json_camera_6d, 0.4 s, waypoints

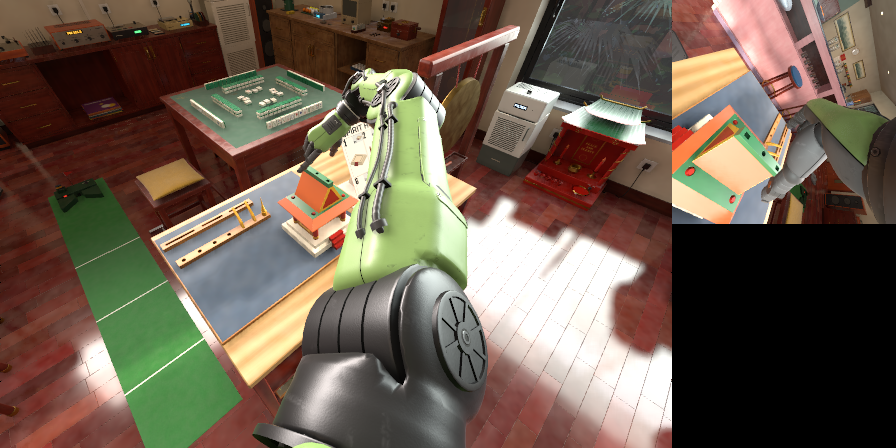R -52 -169 788, -33 41 85, -71 48 -51, 71, tips 15 -12 123, 15 104 124, 6 44 74, -10 40 66. Base. Head -70 46. Camera 729, 0 -69 -72
{"arm": {"position": [-0.052, -0.169, 0.788], "rotation": [0.622, 0.772, -0.129, -0.708, 0.485, -0.514], "gripper": 0.071, "thumb": [0.015, -0.012, 0.123], "index": [0.015, 0.104, 0.124], "middle": [0.006, 0.044, 0.074], "ring": [-0.010, 0.040, 0.066]}, "base": [0.000, 0.000, 0.000], "head": [-1.221, 0.804]}

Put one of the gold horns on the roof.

{"arm": {"position": [-0.052, -0.169, 0.789], "rotation": [0.623, 0.771, -0.129, -0.706, 0.484, -0.516], "gripper": 0.071, "thumb": [0.015, -0.012, 0.123], "index": [0.015, 0.106, 0.124], "middle": [0.006, 0.044, 0.074], "ring": [-0.010, 0.040, 0.066]}, "base": [0.001, 0.000, 0.008], "head": [-1.220, 0.804]}
